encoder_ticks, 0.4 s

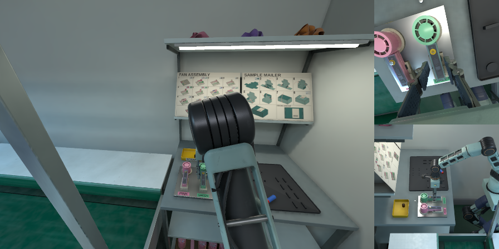R joints -29 27 -33 101 17 57 -3, 511 29 73, 0 0 -100, -13 -99 -1, 38. Torso joints 235. Camera 12 132 605, 91 -3 -42, -3 -100 0
1718,2353,1673,3202,2246,2694,2012,38,235

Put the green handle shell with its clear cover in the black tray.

1724,2365,1679,3213,2255,2671,2005,38,235
